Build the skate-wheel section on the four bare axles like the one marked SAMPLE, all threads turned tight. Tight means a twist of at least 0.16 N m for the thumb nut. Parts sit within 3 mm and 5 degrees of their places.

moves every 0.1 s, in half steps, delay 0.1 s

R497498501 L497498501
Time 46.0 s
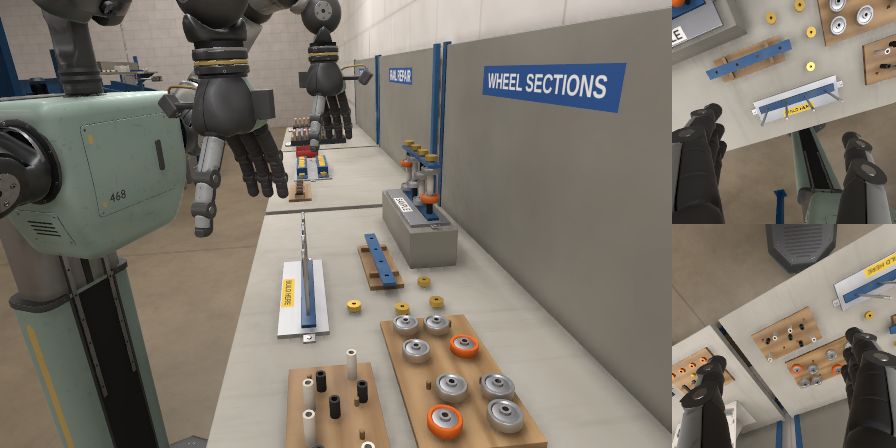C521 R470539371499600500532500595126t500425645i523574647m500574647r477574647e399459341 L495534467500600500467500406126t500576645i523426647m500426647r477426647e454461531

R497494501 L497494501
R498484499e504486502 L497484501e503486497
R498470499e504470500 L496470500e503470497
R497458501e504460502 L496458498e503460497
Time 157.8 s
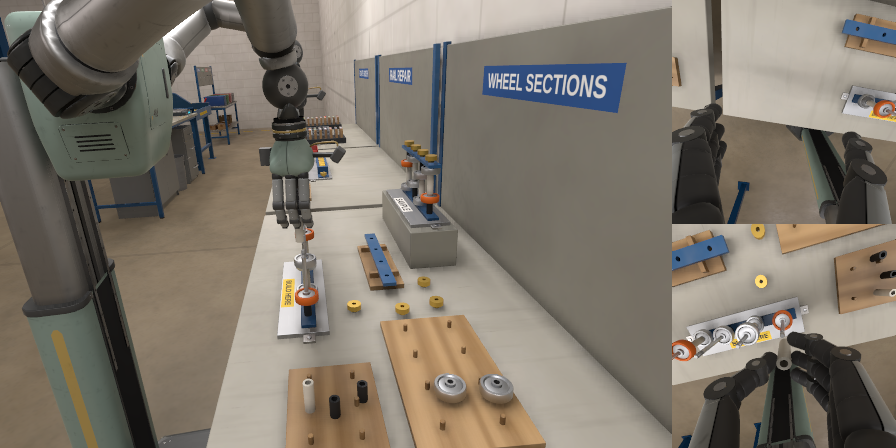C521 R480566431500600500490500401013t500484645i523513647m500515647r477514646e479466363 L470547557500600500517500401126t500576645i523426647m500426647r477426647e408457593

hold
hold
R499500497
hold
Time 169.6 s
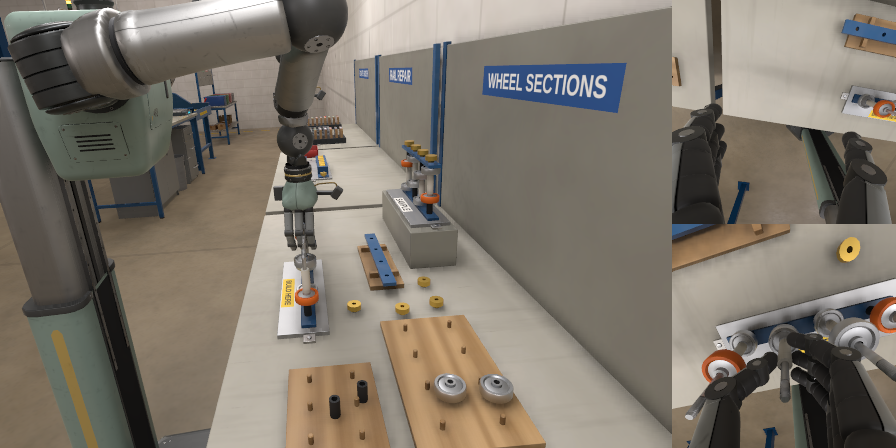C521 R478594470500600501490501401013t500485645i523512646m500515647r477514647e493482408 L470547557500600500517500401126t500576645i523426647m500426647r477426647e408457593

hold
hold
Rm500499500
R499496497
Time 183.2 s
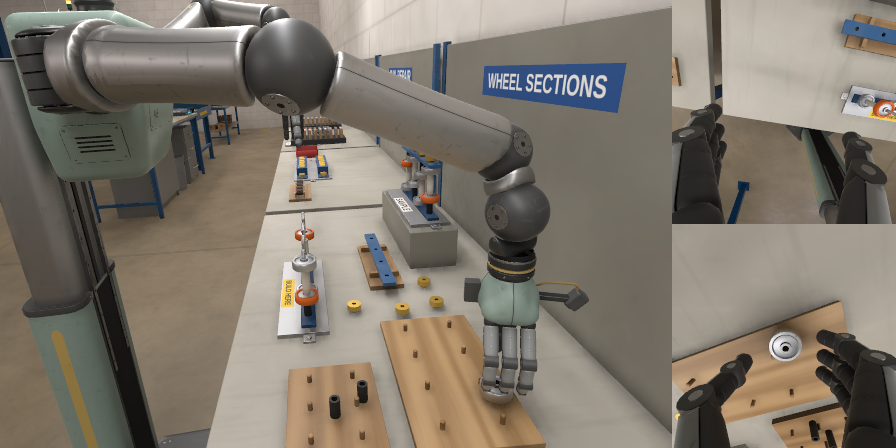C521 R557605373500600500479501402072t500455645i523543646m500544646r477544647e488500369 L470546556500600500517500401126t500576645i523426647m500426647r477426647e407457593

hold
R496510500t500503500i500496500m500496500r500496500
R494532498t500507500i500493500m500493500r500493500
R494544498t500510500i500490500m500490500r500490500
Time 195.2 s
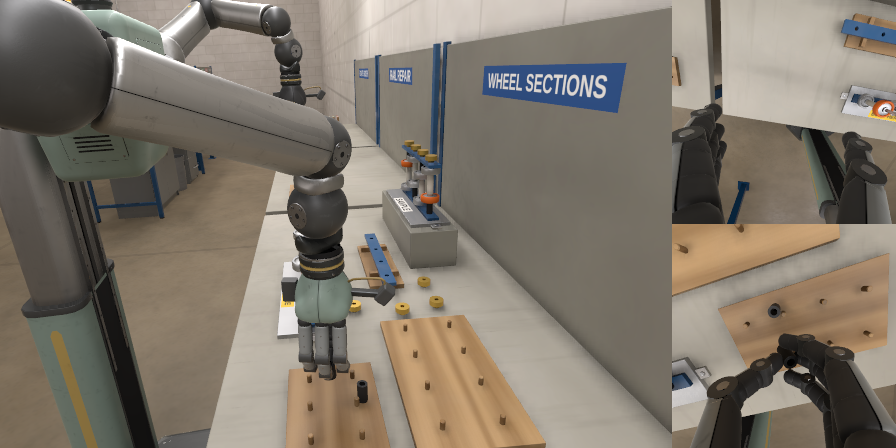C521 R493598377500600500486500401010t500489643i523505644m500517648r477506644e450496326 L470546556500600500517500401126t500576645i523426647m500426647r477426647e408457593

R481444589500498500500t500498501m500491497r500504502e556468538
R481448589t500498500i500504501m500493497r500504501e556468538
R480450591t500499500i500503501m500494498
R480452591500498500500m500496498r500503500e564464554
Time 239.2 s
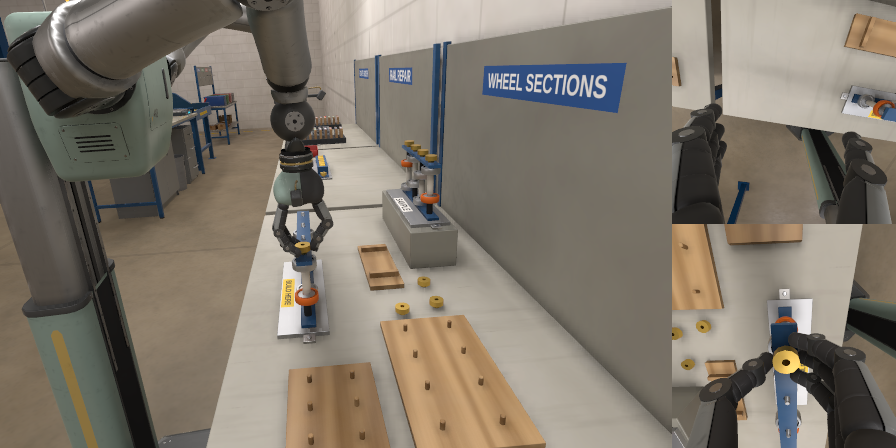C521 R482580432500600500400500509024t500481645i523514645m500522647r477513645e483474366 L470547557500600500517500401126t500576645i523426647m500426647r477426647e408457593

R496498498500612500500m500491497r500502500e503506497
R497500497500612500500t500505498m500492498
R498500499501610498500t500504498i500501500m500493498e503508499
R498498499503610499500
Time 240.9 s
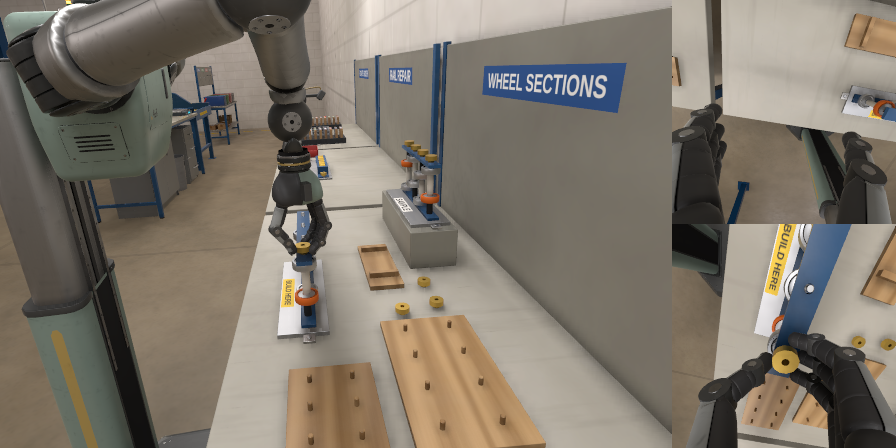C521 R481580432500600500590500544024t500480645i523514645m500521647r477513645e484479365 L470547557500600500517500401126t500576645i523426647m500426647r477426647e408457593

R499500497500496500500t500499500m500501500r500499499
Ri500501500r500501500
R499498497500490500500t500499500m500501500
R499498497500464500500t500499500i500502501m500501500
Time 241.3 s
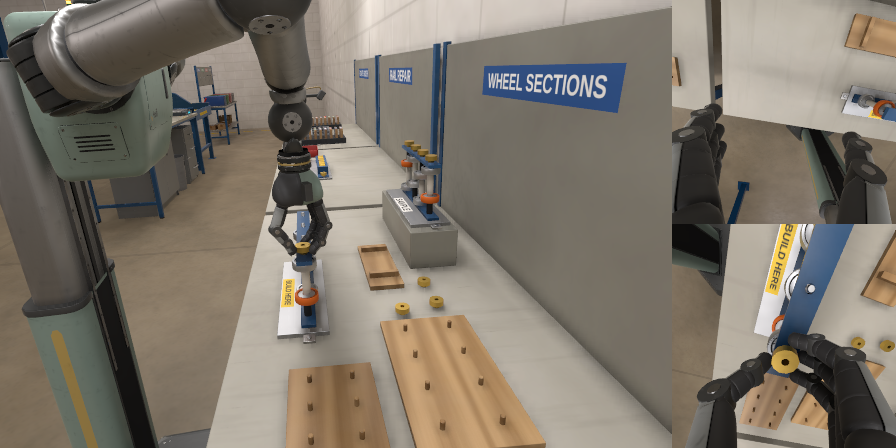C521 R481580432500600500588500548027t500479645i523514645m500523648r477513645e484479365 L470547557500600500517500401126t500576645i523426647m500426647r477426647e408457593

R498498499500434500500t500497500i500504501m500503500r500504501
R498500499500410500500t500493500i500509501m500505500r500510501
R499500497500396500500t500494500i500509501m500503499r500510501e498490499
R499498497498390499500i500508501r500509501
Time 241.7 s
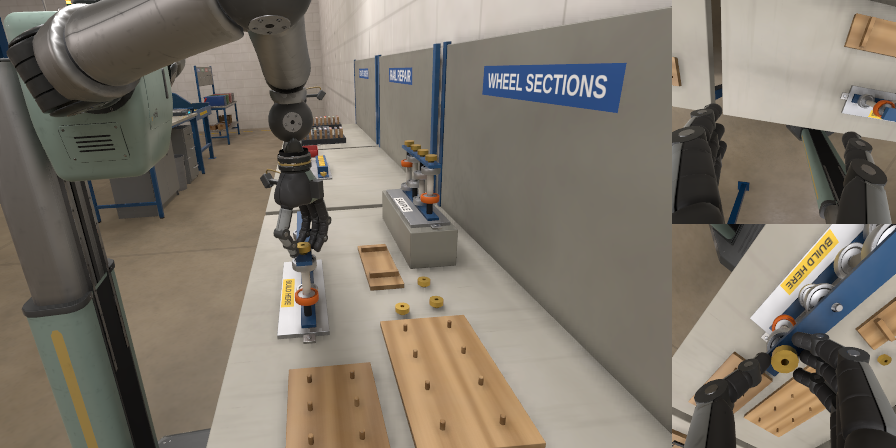C521 R481580432500600500543500590035t500474645i523521646m500526647r477520646e484478364 L470547557500600500517500401126t500576645i523426647m500426647r477426647e408457593

R499498497498388499500t500499500m500500499
R498500499497390501500e502494505
R498500499499390502500
R500498500500390500500e498490504
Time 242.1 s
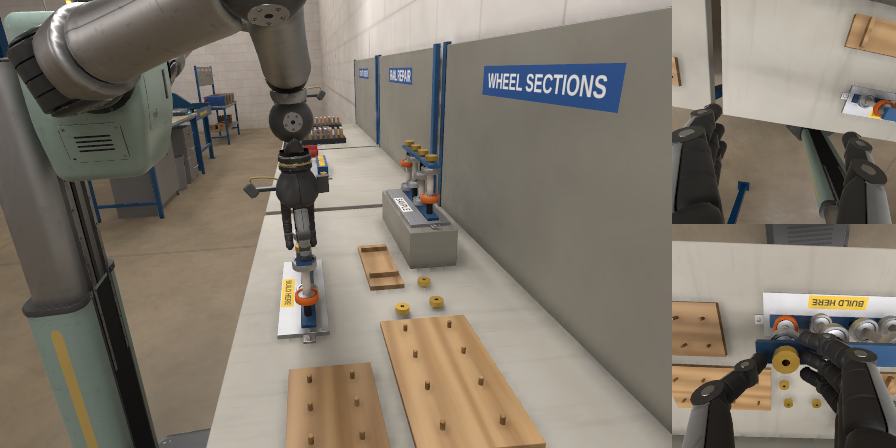C521 R481580432500600500462500592037t500472645i523525646m500526647r477525646e484477365 L470547557500600500517500401126t500576645i523426647m500426647r477426647e408457593

R501498498500390500500i500501500r500501500
R498498499498390499500
R497498501498390499500e503490510
R498500499500388500500
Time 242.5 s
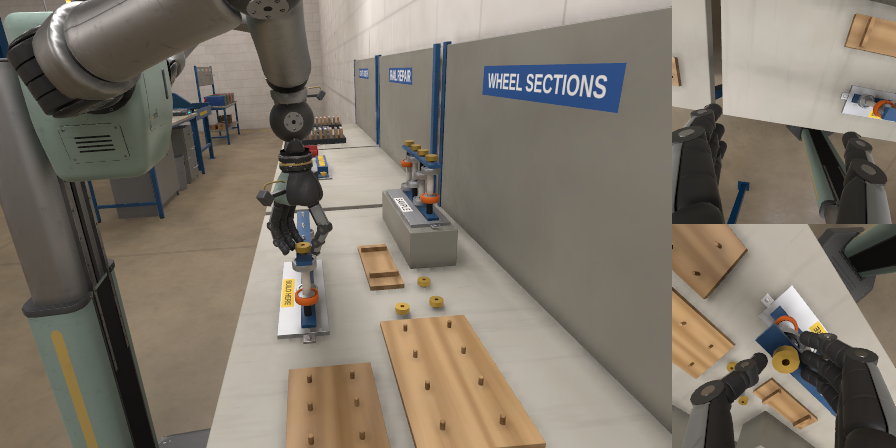C521 R481580432500600500406500533036t500472645i523526646m500526647r477526646e483474366 L470546556500600500517500401126t500576645i523426647m500426647r477426647e408457593

R500500500500390500500e499488508
R498500499498388499500
R497498501498388499500
R496498498500390500500
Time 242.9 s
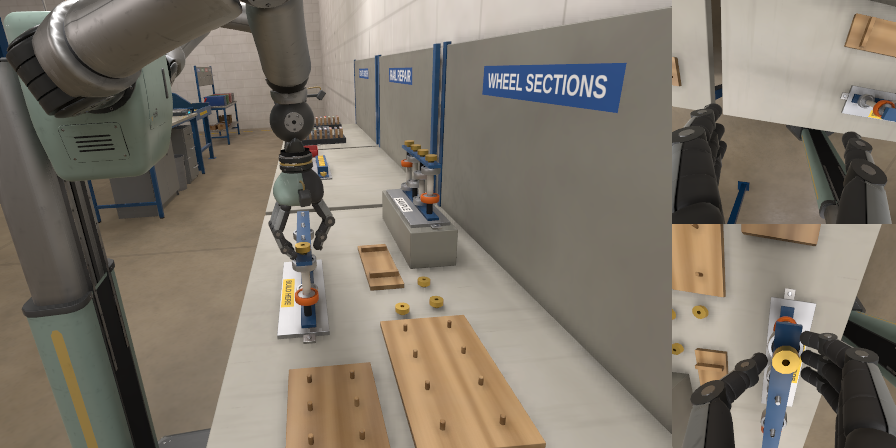C521 R481580432500600500412500452036t500472645i523526646m500526647r477526646e483472367 L470547557500600500517500401126t500576645i523426647m500426647r477426647e408457593

R496498498500390500500e498488506
R496498498498390499500
R496498500498388499500
R496500498499390502500e499492508
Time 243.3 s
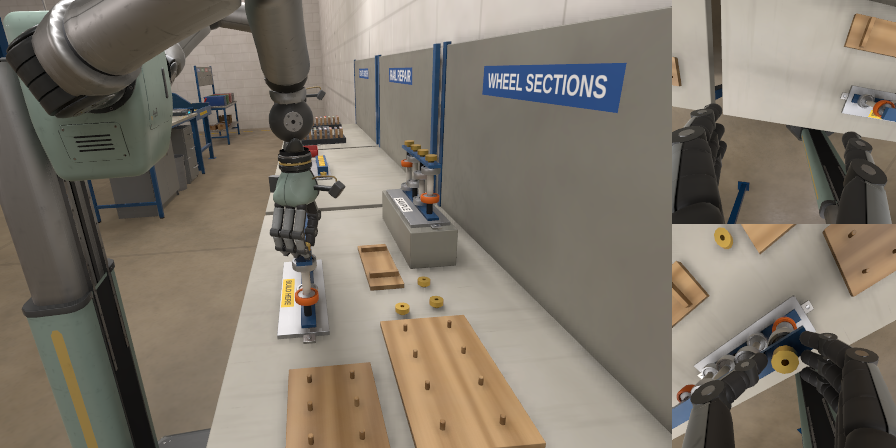C521 R481580432500600500477500403036t500472645i523526646m500526647r477526646e483470368 L470547557500600500517500401126t500576645i523426647m500426647r477426647e408457593

R498500499499390502500
R498498499500388500500
R496498498498390499500
R497498497498388499500e499488508
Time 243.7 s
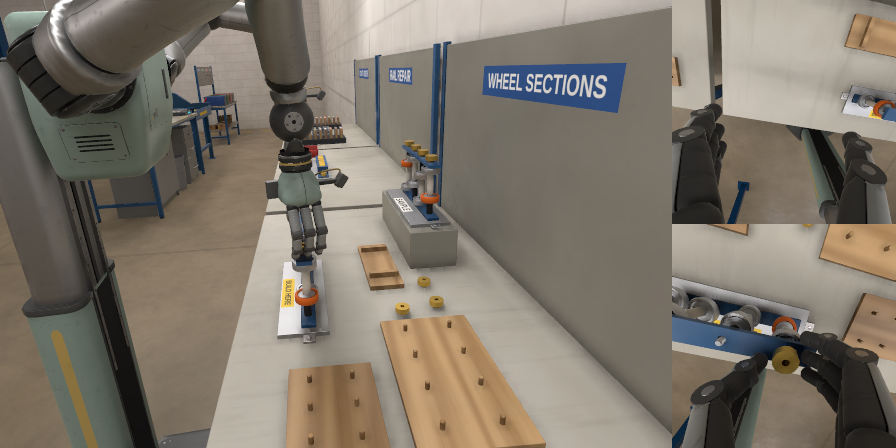C521 R481580432500600500557500418036t500472645i523526646m500526647r477526646e483468370 L470547557500600500517500401126t500576645i523426647m500426647r477426647e408457593

R497500497500390500500
R497498497500390500500e497488503
R497498497500398500500
R498498499500436500500
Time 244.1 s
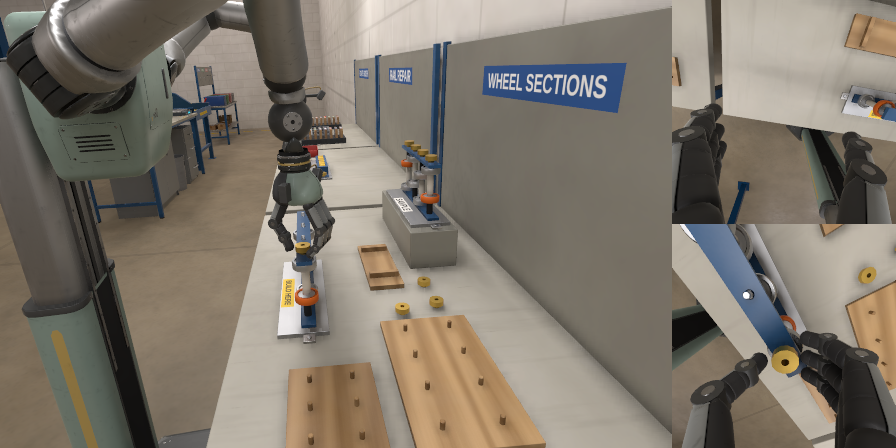C521 R481580432500600500599500484036t500472645i523526646m500526647r477526646e482466370 L470546557500600500517500401126t500576645i523426647m500426647r477426647e408457593

R498500499500476500500
hold
hold
R497498497500502500500t500502500i500499500m500498500r500499500
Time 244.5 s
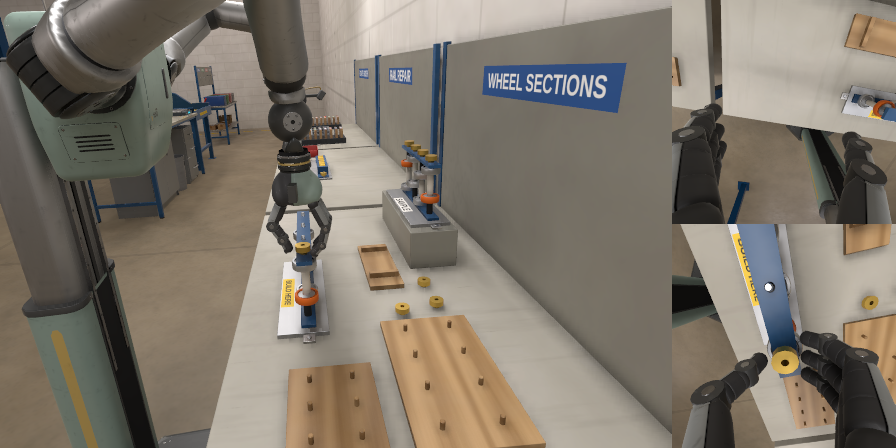C521 R481580432500600500600500495036t500472645i523526646m500526647r477526646e482466371 L470547557500600500517500401126t500576645i523426647m500426647r477426647e408457593

R497498497500504500500t500505500i500495500m500495500r500496500
hold
R498498499500508500500t500505500i500495500m500495500r500496500
R498500499500536500500t500505500i500495500m500495500r500496500
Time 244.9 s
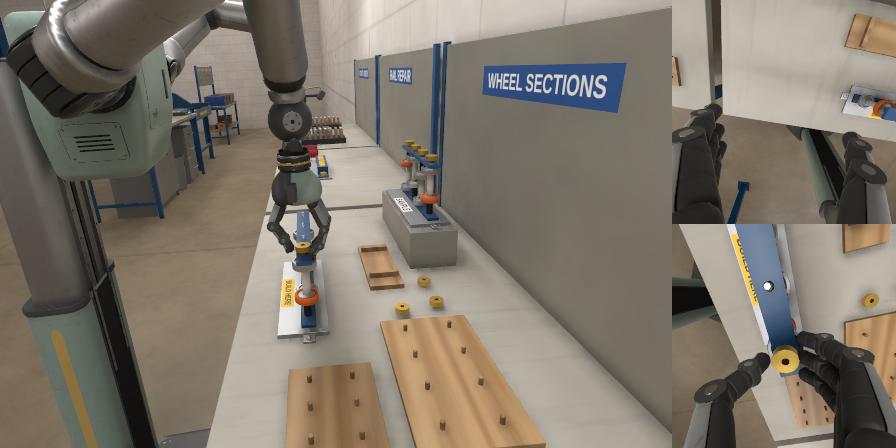C521 R481580432500600500600500491028t500477645i523522646m500522647r477522646e482466370 L470547557500600500517500401126t500576645i523426647m500426647r477426647e408457593

R498500499500566500500m500500499r500496500e502504501
R498498499503590499500t500501500i500501500m500499500r500501500
R498498499503604499500t500511496i500496499m500493498r500496499
R498500499500610500500t500522490i500490496m500486496r500490497e505510498
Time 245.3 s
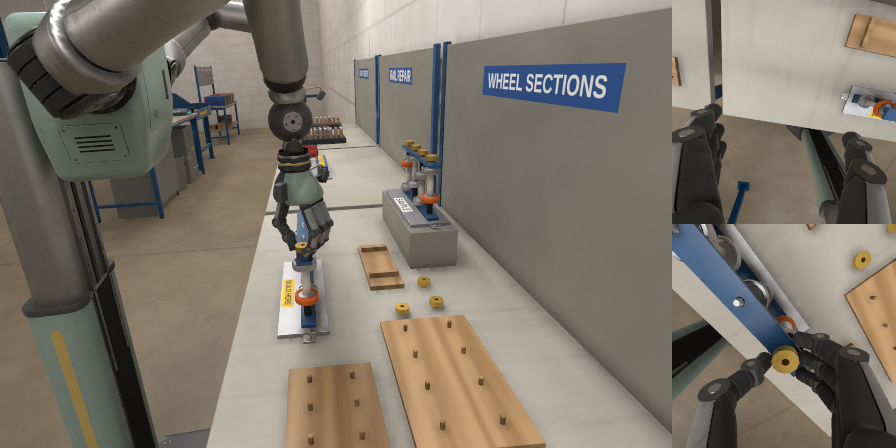C521 R481580432500600500575500434026t500479645i523519646m500523647r477520646e482468369 L470547557500600500517500401126t500576645i523426647m500426647r477426647e408457593

R499500497500610500500t500527486i500486495m500483494r500487495
R501498498501612498500t500524488i500490496r500490496
R502498496501612498500t500521490m500481494r500495498e502506496
R500498494502612501500t500518493i500500501m500481495r500500501
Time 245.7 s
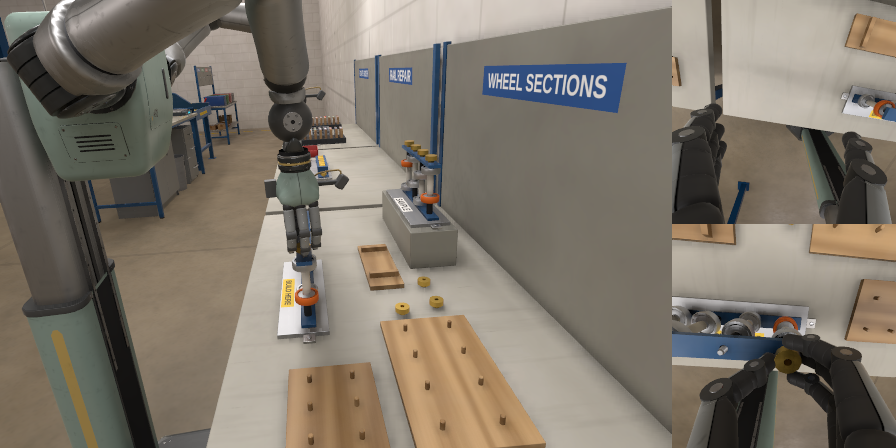C521 R481580433500600500501500400023t500484643i523507642m500524647r477508642e483470369 L470547557500600500517500401126t500576645i523426647m500426647r477426647e408457593

R499498491502610501500t500515494i500502502m500482495r500502502
R499498493502612501500t500513495i500503502m500484496r500503502e500510494
R497498492501612498500t500511496i500503502m500487497r500503502
R496498494501610498500t500509497i500504501m500489497r500504501
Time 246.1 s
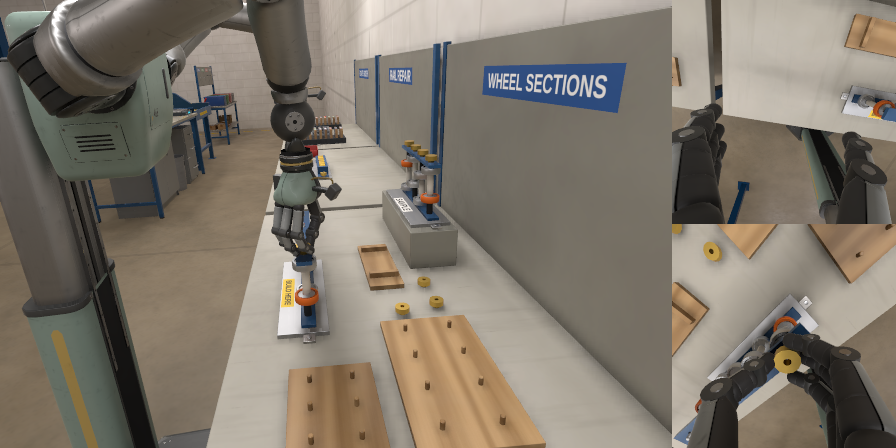C521 R482580432500600500426500433024t500482644i523509644m500523647r477510644e483472368 L470547557500600500517500401126t500576645i523426647m500426647r477426647e408457593

R496500494502610501500t500507498i500505501m500490498r500505501e499510493
R496500494502612501500t500505498i500505501m500492498r500505501
R495498496502610501500t500504498
R495500496503610499500m500491498e501512498
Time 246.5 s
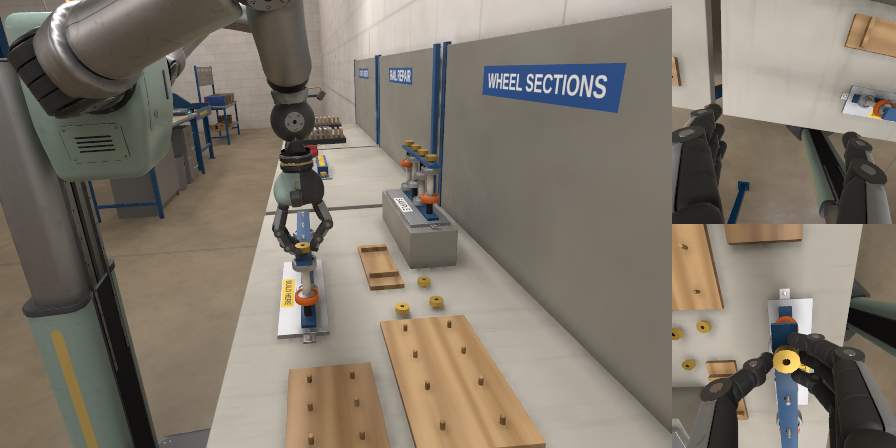C521 R482580432500600500400500509025t500480645i523514645m500523647r477515645e483474366 L470547557500600500517500401126t500576645i523426647m500426647r477426647e408457593

R497500497501612498500t500509497i500499500m500490497r500499500
R497500497500612500500t500513495i500497499m500488497r500497499
R497500497502612501500t500515495i500496499r500496499e500508496
R496500498503610499500t500514495
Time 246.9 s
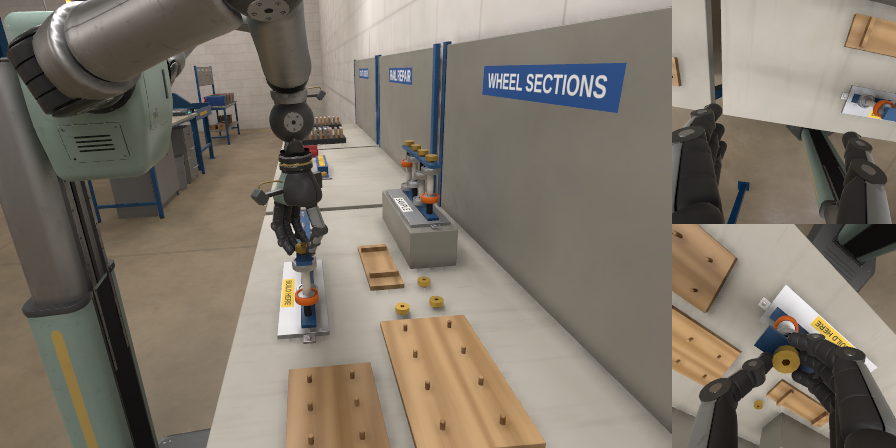C521 R481580431500600500441500581024t500481644i523512645m500522647r477514645e483476365 L470547557500600500517500401126t500576645i523426647m500426647r477426647e408457593

R496498498501610498500t500512496m500487497
R496498500500612500500t500510496i500501500m500489497r500501500e504508502
R496500500502612501500t500507498i500502501r500502501
R497500501503612499500t500505498i500503501m500490497r500503501
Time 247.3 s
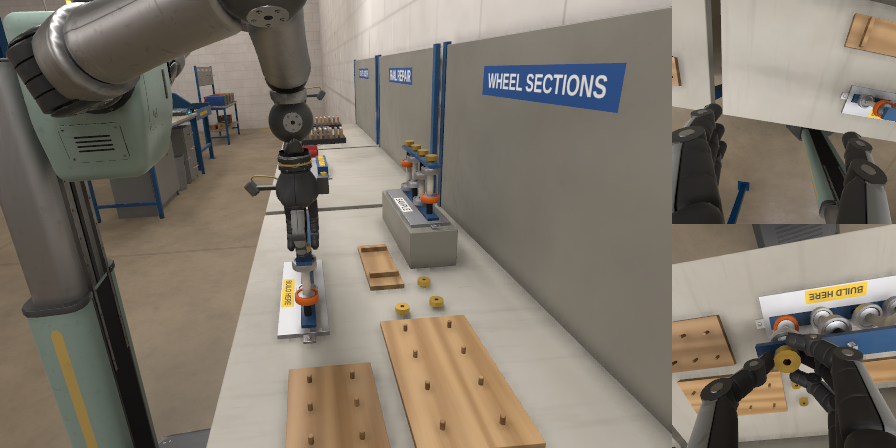C521 R481580431500600500520500598024t500482644i523512644m500523647r477513645e483478364 L470546556500600500517500401126t500576645i523426647m500426647r477426647e408457593

R497500501501612498500m500491498e503506503
R498500499500612500500t500505499i500502501m500492498r500502501
R498500499502604501500m500491498
R498500499500566500500t500507498m500490497
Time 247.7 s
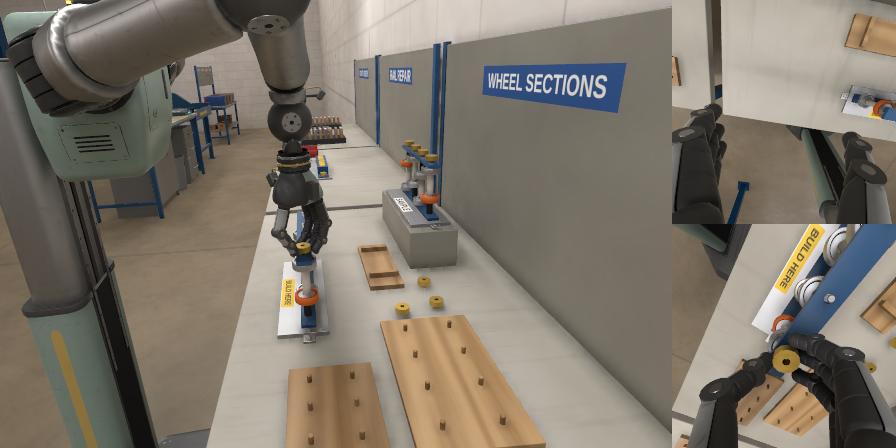C521 R481580432500600500585500552025t500480645i523514646m500522647r477515646e484480364 L470547557500600500517500401126t500576645i523426647m500426647r477426647e408457593

hold
R499500497500504500500t500506498m500492498
Rt500505498i500501500m500493498r500501500
Rt500504499m500495499
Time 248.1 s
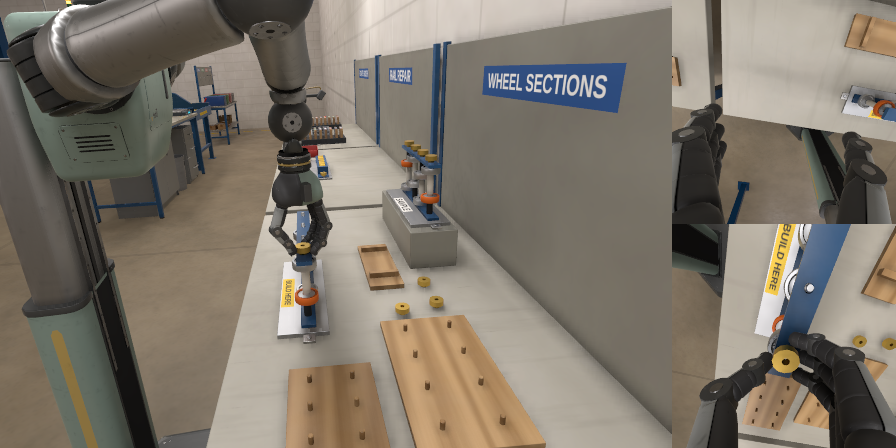C521 R481580432500600500590500543024t500480645i523514646m500522647r477516646e484480364 L470547557500600500517500401126t500576645i523426647m500426647r477426647e408457593

R499500497500498500500t500501500m500498500
R499500497500496500500t500499500m500501500
hold
R498500499501492498500t500499500i500501500r500501500e500494504
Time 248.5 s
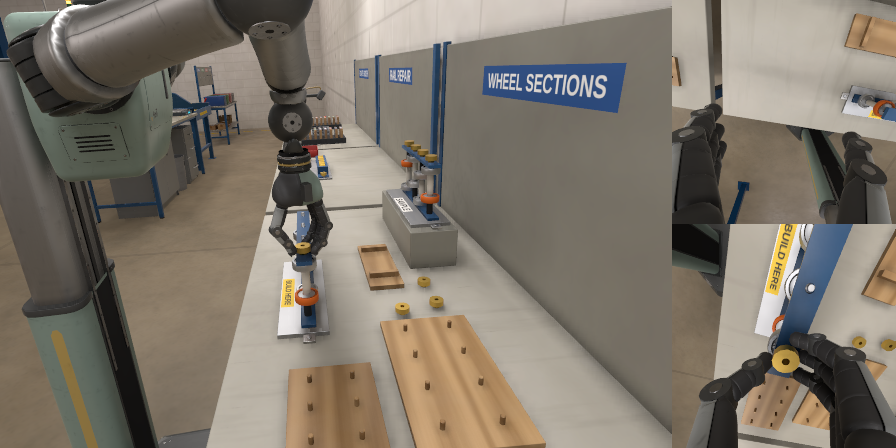C521 R481580432500600500589500545027t500479645i523515646m500524647r477516646e484480364 L470547557500600500517500401126t500576645i523426647m500426647r477426647e408457593

R498500499500464500500t500499500i500502500m500501500r500502500e500492504
R499498497500434500500t500497500i500504500m500503500r500504500
R499498497500410500500t500493499i500509500m500506499r500508500
R498498499500396500500m500504499e500490506
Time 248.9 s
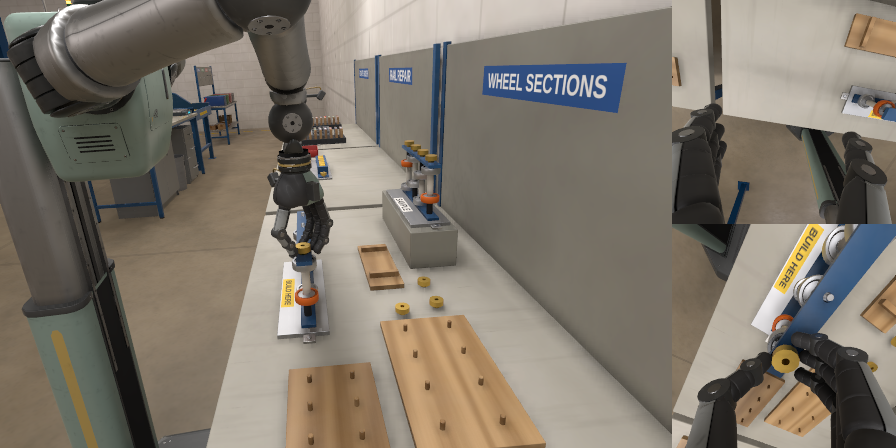C521 R481580431500600500561500579032t500476645i523519646m500526647r477520646e484479364 L470547557500600500517500401126t500576645i523426647m500426647r477426647e408457593

R498498499498390499500t500496500i500507501m500502500
R501498498498386499500m500499500r500503501
R499500497499386502500m500498500e499492502
R498500499500388500500
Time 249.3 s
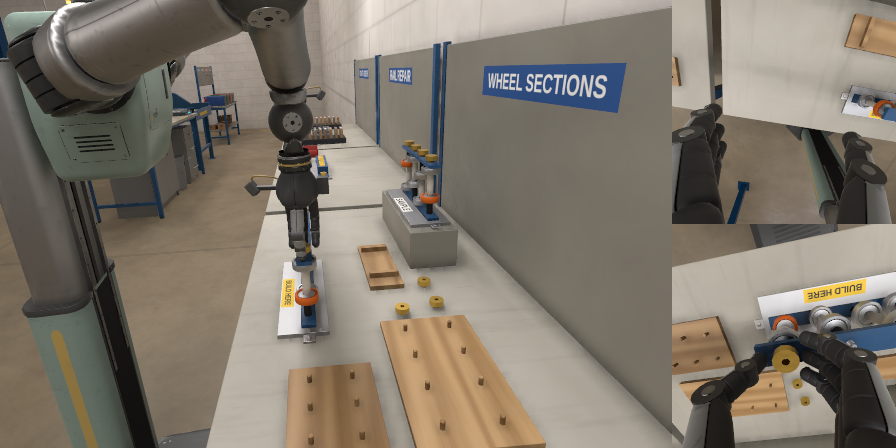C521 R481580431500600500481500598038t500472645i523526647m500527647r477526647e483477365 L470547557500600500517500401126t500576645i523426647m500426647r477426647e408457593

R500498500498386499500
R498498499498386499500e501490509
R500498500500388500500
R500500500500388500500
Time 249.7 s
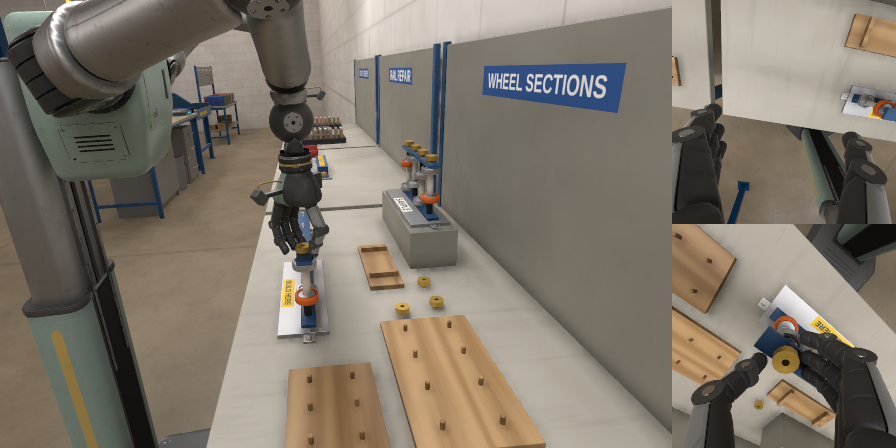C521 R481580432500600500414500551037t500472645i523526647m500526647r477526647e483475366 L470547557500600500517500401126t500576645i523426647m500426647r477426647e408457593

R498500499498386499500e501490507
R498498499498386499500
R498498499498388499500
R497500501500386500500e500490506
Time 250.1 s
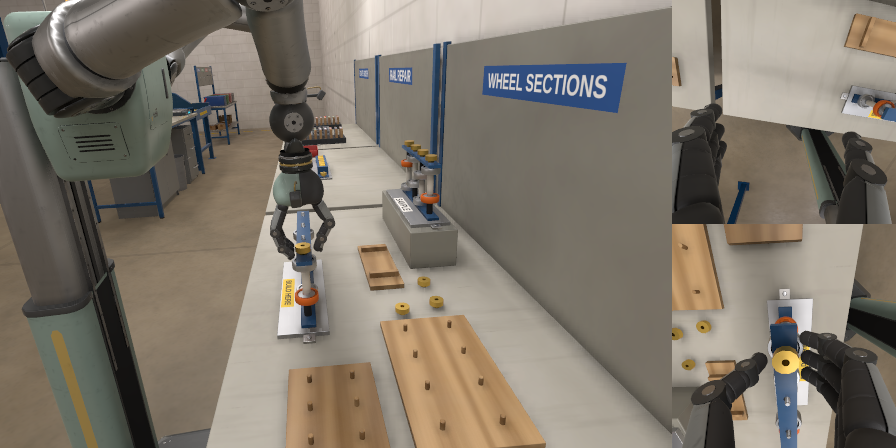C521 R481580432500600500405500468037t500472645i523526647m500526647r477526647e483473367 L470547557500600500517500401126t500576645i523426647m500426647r477426647e408457593

R497500501499386502500
R496498498498386499500
R496498498498388499500e500490506
R496498498500388500500
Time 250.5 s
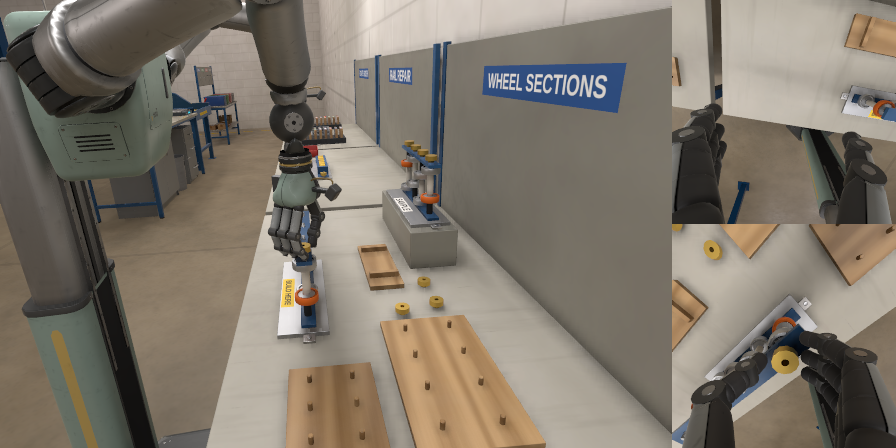C521 R481580432500600500462500407037t500472645i523526647m500526647r477526647e483471368 L470547557500600500517500401126t500576645i523426647m500426647r477426647e408457593

R496498498500386500500e497488507
R496498498498386499500
R496500498498388499500
R496500498499388502500e500492506
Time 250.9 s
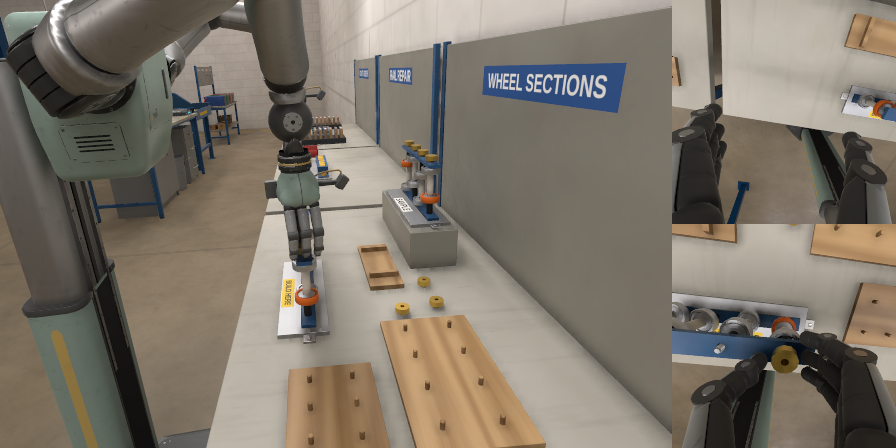C521 R481580432500600500546500411037t500472645i523526647m500526647r477526647e483469369 L470547557500600500517500401126t500576645i523426647m500426647r477426647e408457593

R497498497499388502500
R499498497500396500500
R496500498500434500500
R496500498500476500500
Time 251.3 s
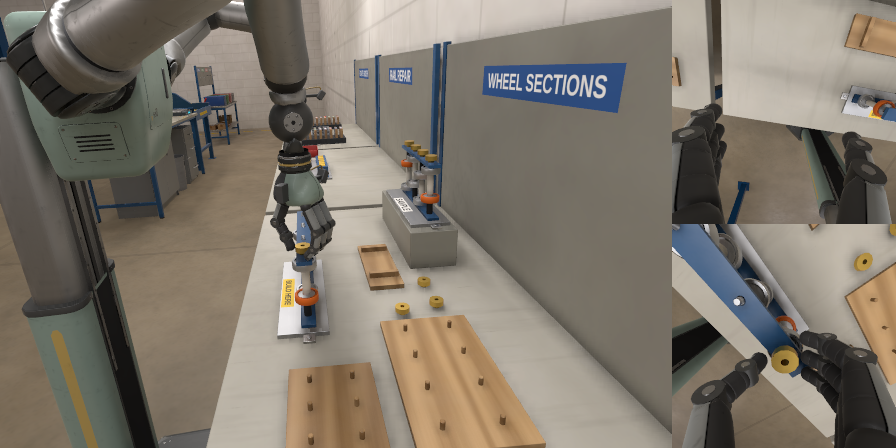C521 R481580432500600500592500461037t500472645i523526647m500526647r477526647e483467370 L470547557500600500517500401126t500576645i523426647m500426647r477426647e408457593

hold
R499498497
Rt500502500i500498500m500498500r500497500
Rt500506500i500494500m500495500r500494500
R498498499501502498500t500509500i500491500m500491500r500491500
R498498499501504498500t500511500i500489500m500489500r500489500
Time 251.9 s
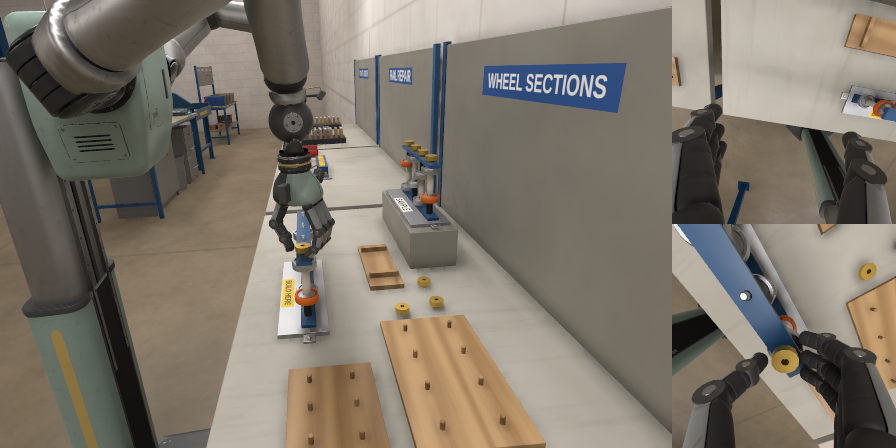C521 R481580432500600500593500463031t500475645i523523647m500524647r477523647e482467370 L470547557500600500517500401126t500576645i523426647m500426647r477426647e408457593

R498498499500508500500t500506500i500494500m500499500r500494500
R498500499500534500500t500500499i500494499m500501499r500494499e501498507
R498500499500566500500t500508497i500497499m500493498
R500500500500590500500t500520491i500492496m500485495r500491496
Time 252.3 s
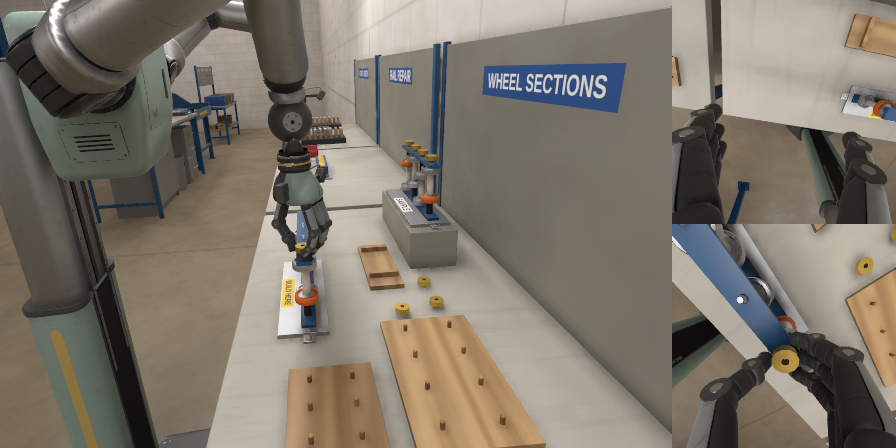C521 R481580432500600500584500446027t500479646i523514647m500523647r477514647e483467370 L470547557500600500517500401126t500576645i523426647m500426647r477426647e408457593

R500500500502606501500t500531484i500487494m500479493r500487494
R501498498503610499500t500532483i500487494m500477492r500487494e500510494
R502498496501612498500m500476491
R502498494500610500500m500474491
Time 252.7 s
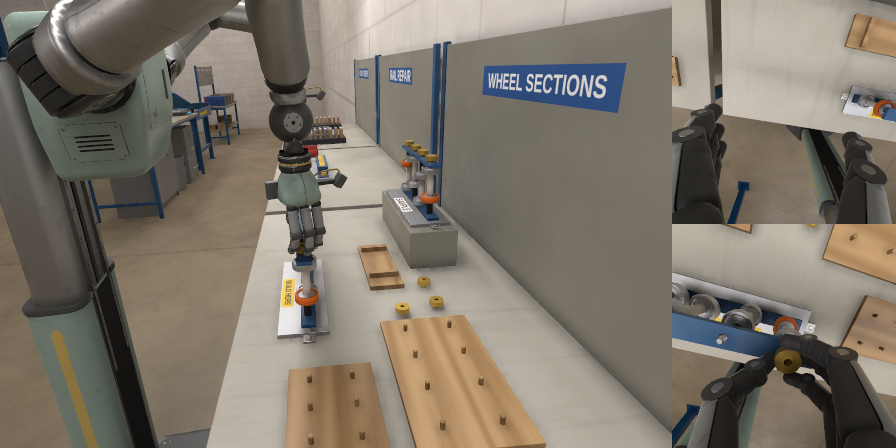C521 R481580433500600500521500402022t500484644i523502641m500524647r477501641e483470370 L470547557500600500517500401126t500576645i523426647m500426647r477426647e408457593

R501498492502612501500t500527485i500498500m500473490e499508491
R500498489503610499500m500472490e497506490
R497498490501610498500e500510494
R497498490500610500500e500512494
